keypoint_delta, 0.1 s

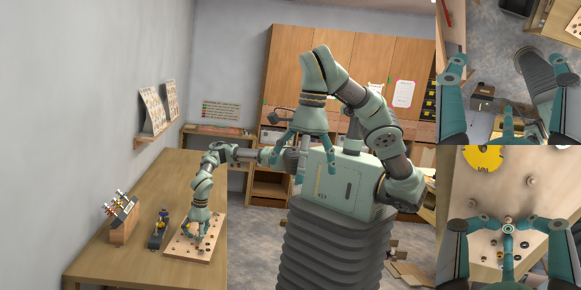R -17 692 1286, 0 100 0, 98 0 -20, 28, tips 0 -23 132, 19 11 132, -19 11 132. L 220 208 769, 0 100 0, -69 0 72, 142, tips 0 82 147, 71 -41 147, -71 -41 147. Base. Camera 711, 2 22 98, 99 -10 0

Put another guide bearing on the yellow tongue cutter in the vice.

R500505500504499499495499501t500500500i498498499m501500500 L500500500 B500500500
